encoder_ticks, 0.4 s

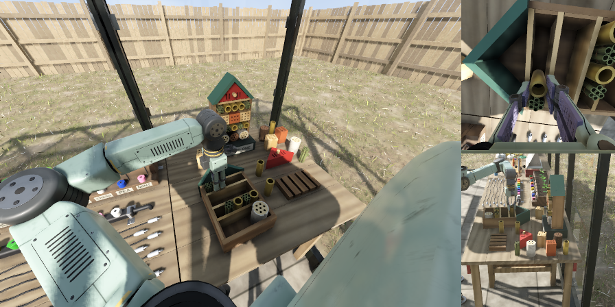R joints -27 100 79 120 75 94 0, 559 -232 100, 0 -1 -100, -100 9 0, 30. Torso joints 584. Base. Camera 224 -50 562, 61 -45 -65, -59 -80 0
1741,3190,2949,3419,2906,3112,2051,30,584,0,0,2048

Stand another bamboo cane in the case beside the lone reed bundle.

1740,3188,2952,3421,2910,3110,2050,45,584,0,0,2048
